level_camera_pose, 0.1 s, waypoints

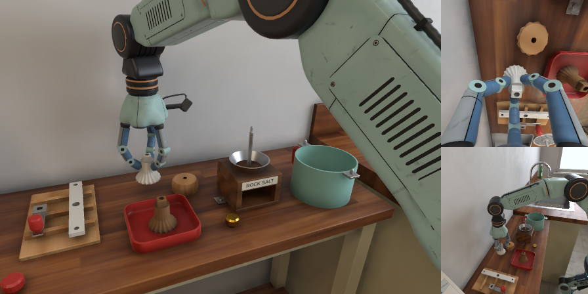R -145 312 589, 0 100 -1, -6 -1 -100, 20, tips 0 -15 146, 17 10 146, -17 9 146. Base. Camera 381, 1 42 91, 100 -3 0
R464578397500600499494499400020t500500500i500500500m500500500 B500500500

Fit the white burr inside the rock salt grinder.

R465572397500600499493499400006t500516492i478488487m521489488
